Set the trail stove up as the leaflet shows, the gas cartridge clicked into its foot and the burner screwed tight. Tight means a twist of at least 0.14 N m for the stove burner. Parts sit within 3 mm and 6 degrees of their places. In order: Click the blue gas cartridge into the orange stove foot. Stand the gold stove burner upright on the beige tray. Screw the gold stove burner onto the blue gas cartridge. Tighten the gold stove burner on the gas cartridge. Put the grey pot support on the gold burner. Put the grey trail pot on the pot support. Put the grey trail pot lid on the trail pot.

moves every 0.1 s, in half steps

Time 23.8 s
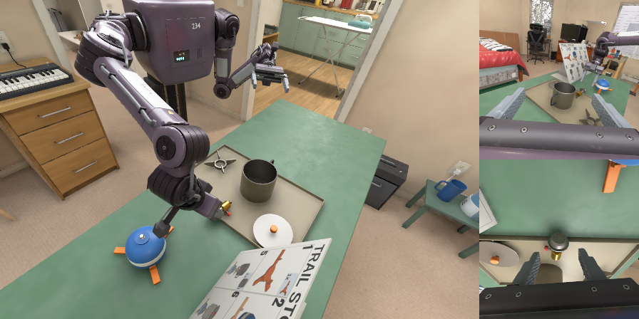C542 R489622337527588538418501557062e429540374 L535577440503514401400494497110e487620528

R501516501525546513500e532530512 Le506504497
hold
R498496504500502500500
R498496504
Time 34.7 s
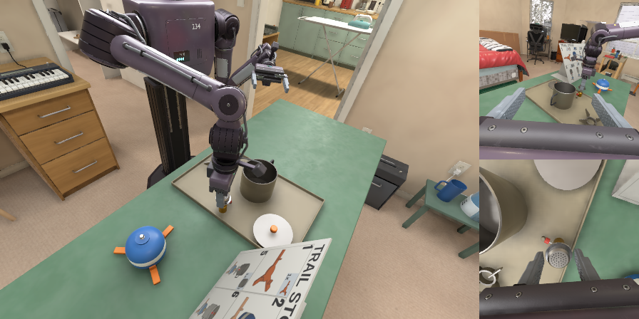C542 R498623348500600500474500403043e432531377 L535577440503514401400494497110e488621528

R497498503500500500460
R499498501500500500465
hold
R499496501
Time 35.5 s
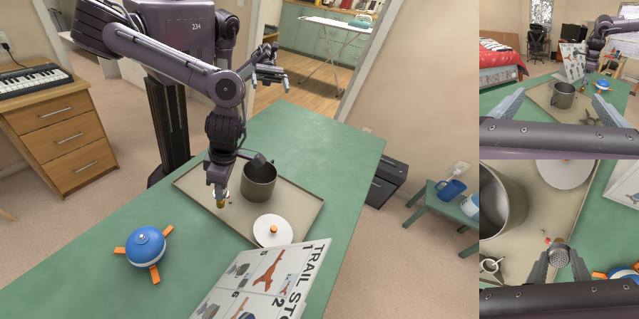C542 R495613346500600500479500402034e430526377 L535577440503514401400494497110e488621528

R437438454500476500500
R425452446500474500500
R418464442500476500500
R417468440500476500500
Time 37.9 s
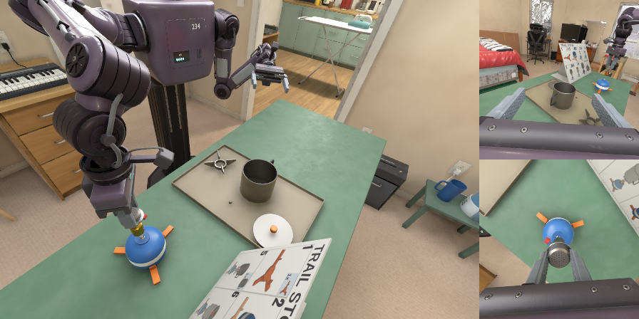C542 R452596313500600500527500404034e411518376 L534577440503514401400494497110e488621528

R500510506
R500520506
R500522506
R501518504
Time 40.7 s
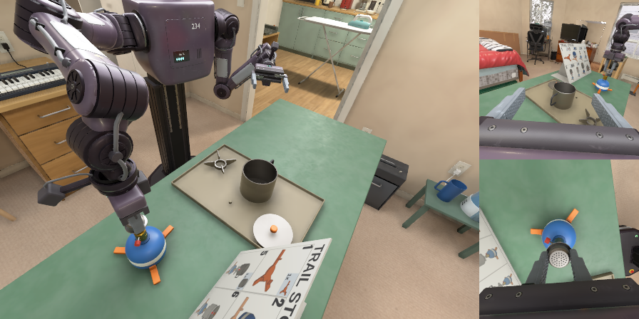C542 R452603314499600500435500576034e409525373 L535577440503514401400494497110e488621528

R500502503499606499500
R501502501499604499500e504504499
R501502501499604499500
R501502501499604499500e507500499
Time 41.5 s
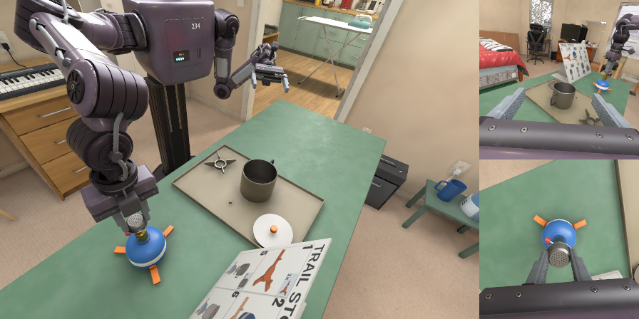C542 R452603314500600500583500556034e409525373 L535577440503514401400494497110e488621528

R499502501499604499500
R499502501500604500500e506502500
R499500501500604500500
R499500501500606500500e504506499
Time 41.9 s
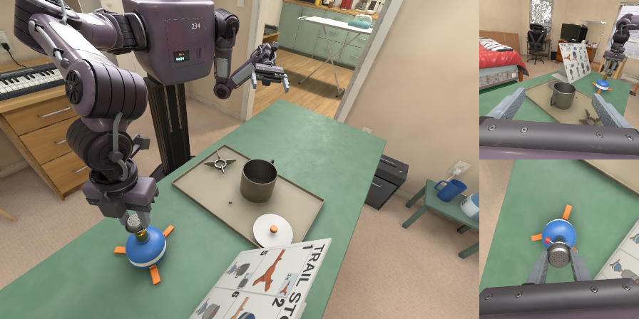C542 R452603314500600500598500481034e408526373 L535577440503514401400494497110e488621528

R499500501500598500500
R499500501499560501500
hold
R499500501500504500500
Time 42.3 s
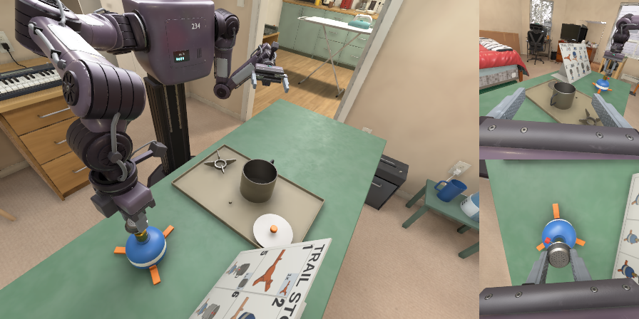C542 R452603314500600500584500446034e408527372 L535577440503514401400494497110e488621528

hold
hold
R499500501499498501521
hold
hold
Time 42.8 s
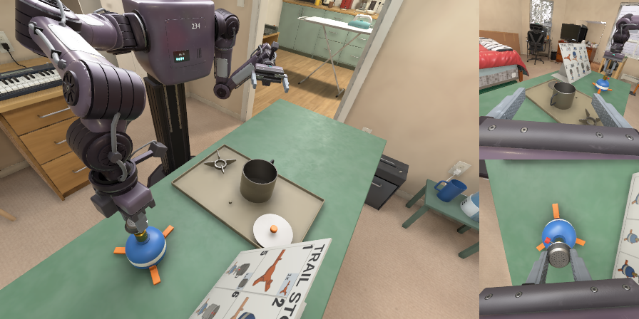C542 R452603314500600500584500446034e408527372 L535577440503514401400494497110e487621528

R499500501500500500500
hold
hold
R500496506500492500500
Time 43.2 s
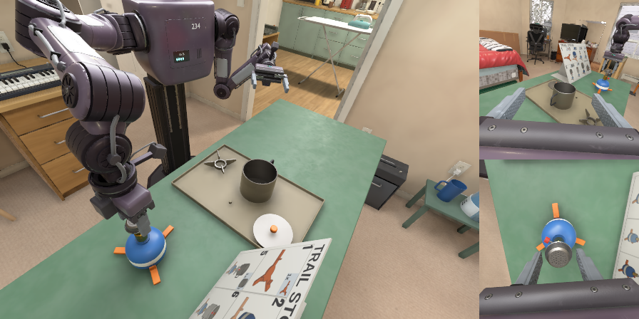C542 R452604313500600500584500446055e408527372 L534577440503514401400494497110e487621528

R500496506500456500500e507490505
R501498504500416500500
R500498503500398500500
R500498503500396500500
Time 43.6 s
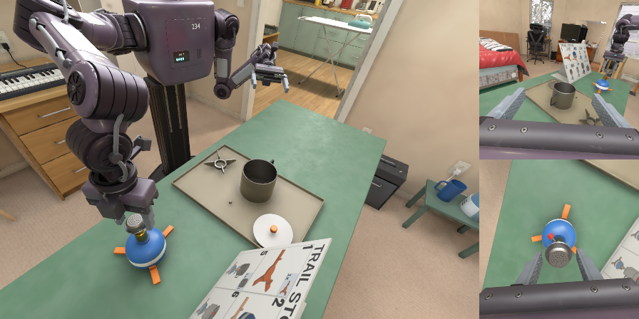C542 R452603313500600500600500496055e409525373 L535577440503514401400494497110e488621528

R498498504499396501500e505484506
R498498504500394500500
R498496504500394500500
R500498503500396500500
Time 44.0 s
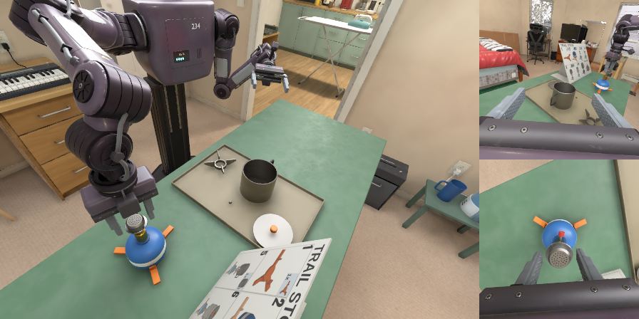C542 R452603314500600500572500569055e409521374 L534577440503514401400494497110e487621528

R500498503500396500500
R500498503500396500500
R500496503500396500500e507500502
R498498504500394500500e503508497
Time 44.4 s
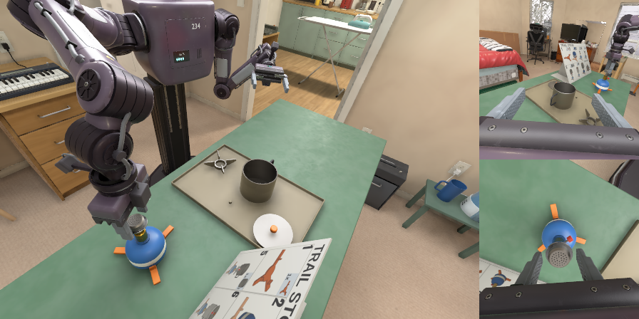C542 R452603314500600500511500599055e410519375 L535577440503514401400494497110e488621528

R497500503500394500500
R500498503500396500500e504502502
R501496504500396500500e506506500
R500498503500396500500e504508499
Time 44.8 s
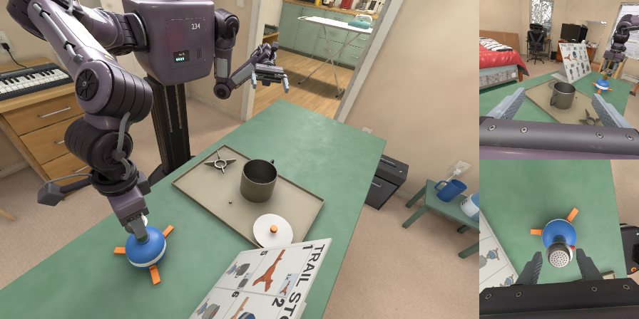C542 R452603314500600500429500570055e410520375 L534577440503514401400494497110e488621528

R500498503500394500500
R498498504500394500500e506502500
R500498503500394500500e503506500
R499498501500396500500
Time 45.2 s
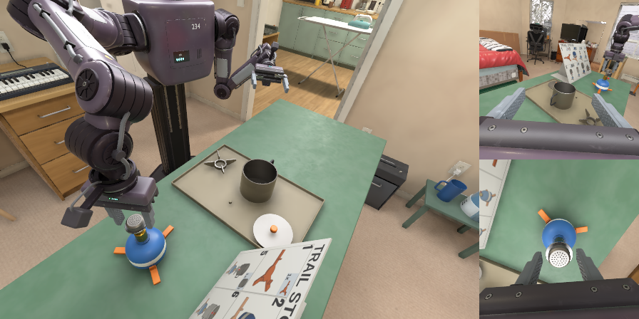C542 R452603314500600500400500508055e409520375 L535577440503514401400494497110e488621528

R500498503500396500500e506502500
R500498506500394500500e503508497
R498498504500396500500
R499498501500396500500e508502500
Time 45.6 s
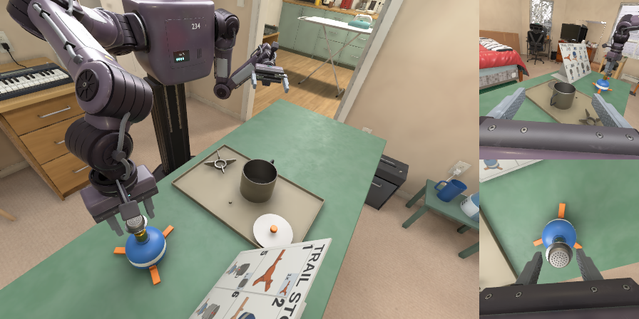C542 R452603314500600500432500427055e410519375 L534577440503514401400494497110e488621528

R500496503500394500500e506508497
R500498503500402500500
R500498503500440500500
R498498504500478500500
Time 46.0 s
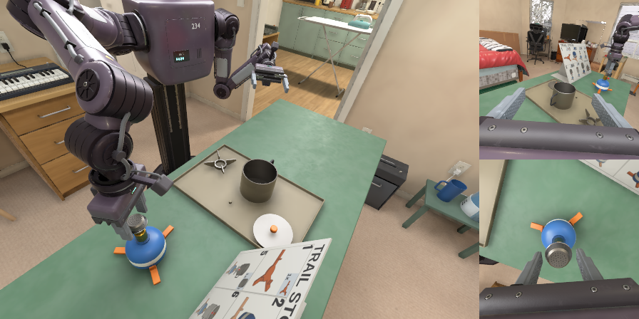C542 R452603313500600500491500400055e410519375 L534577440503514401400494497110e487621528

R498498504
hold
R500498503500502500460
R500498503500502500460
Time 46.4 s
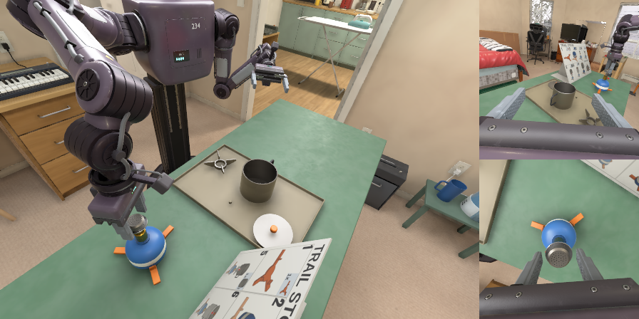C542 R452603314500600500492500400055e410519375 L534577440503514401400494497110e487621528

R500498503500500500460
R500498503500500500460
R498498504500500500463
hold
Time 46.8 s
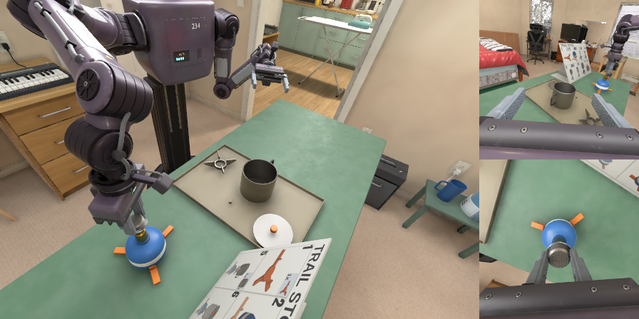C542 R452603314500600500492500400034e410519375 L535577440503514401400494497110e487621528

R500498503500508500500
R500498503500546500500
R500500503500586500500
R500500503499604499500
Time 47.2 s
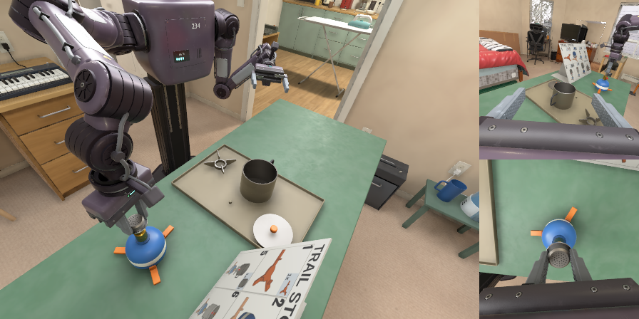C542 R452603314500600500450500413034e410521374 L535577440503514401400494497110e487621528

R500500503499608499500
R500500503500608500500
R498500504500608500500
R498500504500608500500
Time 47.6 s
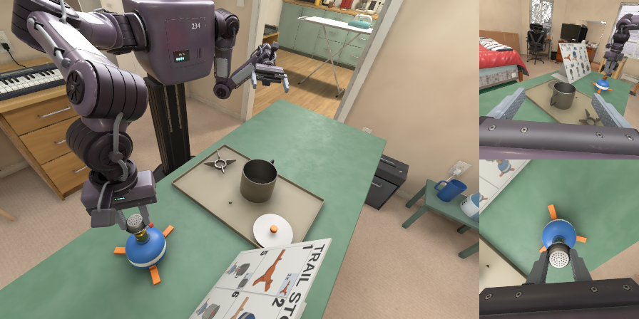C542 R452603314500600500403500477034e408525373 L535577440503514401400494497110e487621528

R498500504500608500500e510504499
R500500503500608500500
R500500503500606500500e508502500
R500500503500608500500
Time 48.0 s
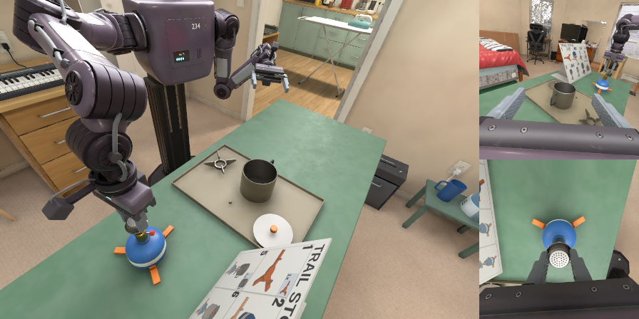C542 R452603314500600500417500555034e408526373 L535577440503514401400494497110e488621528

R500500503500608500500e508500500
R498500504500608500500e507496502
R500500503500608500500
R500500503500608500500e508502500
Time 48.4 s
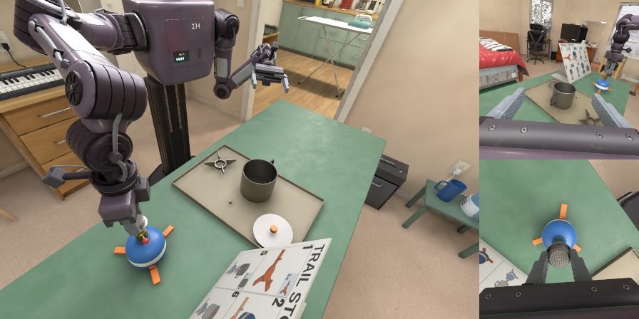C542 R452603314500600500484500599034e408526373 L535577440503514401400494497110e487621528

R500500503500608500500
R500500503500608500500e506502500
R500500503500608500500
R500500503500606500500e507498502
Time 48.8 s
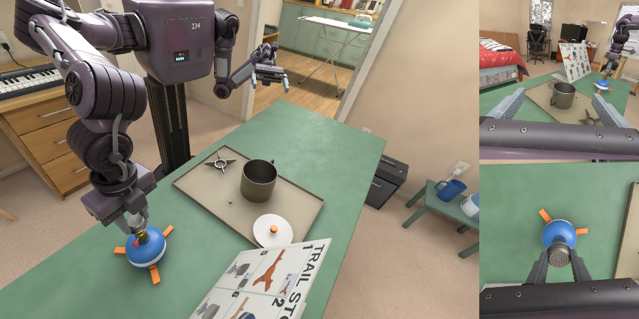C542 R452603314500600500562500579034e408526372 L534577440503514401400494497110e487621528

R500500503500608500500
R500500503500608500500e507498502
R500500503500608500500
R500500503499608501500
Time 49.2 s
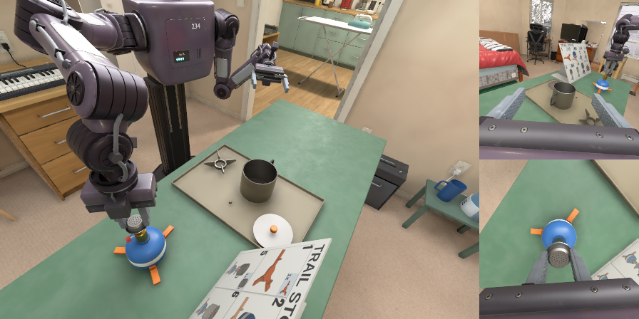C542 R452604314500600500600500509034e409526373 L534577440503514401400494497110e488621528

R500500503499600499500
R497500503499562499500
hold
R500500503
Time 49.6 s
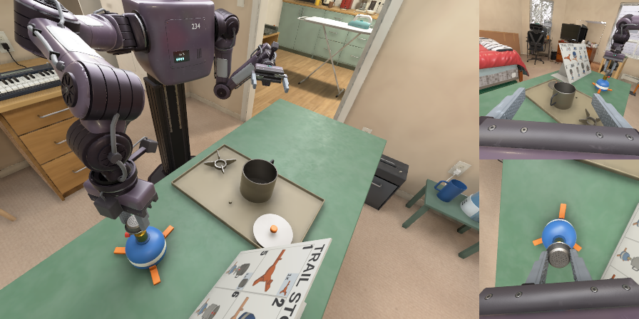C542 R452604314500600500596500471034e408528372 L535577440503514401400494497110e488621528

R500500503500500500500
hold
hold
R500500503500500500521
hold
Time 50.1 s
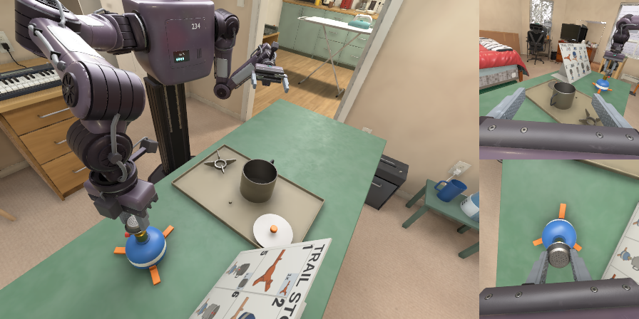C542 R452604314500600500595500470034e408527372 L534577440503514401400494497110e488621528

hold
hold
R500498503500498500500
hold
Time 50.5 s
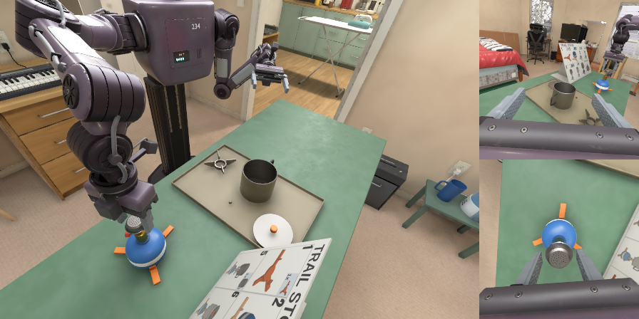C542 R452604314500600500596500471055e408527372 L534577440503514401400494497110e488621528

R498496504500492500500
R498498504500454500500e507488505
R500498503500414500500
R500496503500396500500
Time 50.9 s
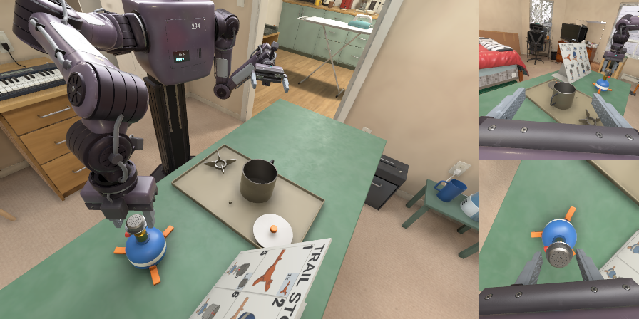C542 R452604313500600500599500514055e409525373 L534577440503514401400494497110e488621528

R501498504500392500500
R500498506500392500500
R498498504500392500500e509482508
R499498501499392499500
